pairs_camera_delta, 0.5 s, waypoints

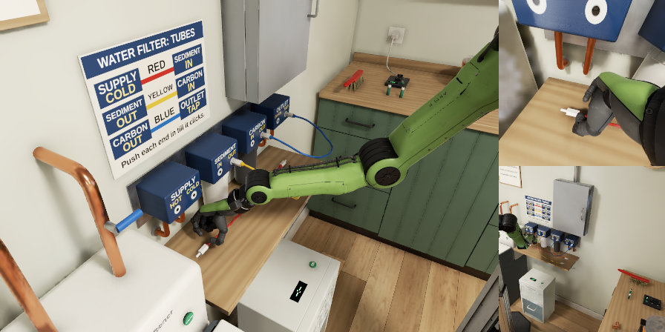R -116 199 896, -25 94 24, -80 -33 49, 15, tips 17 26 107, 17 68 108, 6 44 74, -10 40 66. Base. Camera 701, -1 -82 -57

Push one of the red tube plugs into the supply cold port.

position x=-1 y=+24 z=+18 rotation rx=+0.0 ry=+0.0 rz=+0.2 grip=-1 thumb thumb_x=+0 thumb_y=+0 thumb_z=+0 index index_x=+0 index_y=+0 index_z=+0 middle middle_x=+0 middle_y=+0 middle_z=+0 ring ring_x=+0 ring_y=+0 ring_z=+0 | base forward=+0 left=+0 turn_left=+0.0
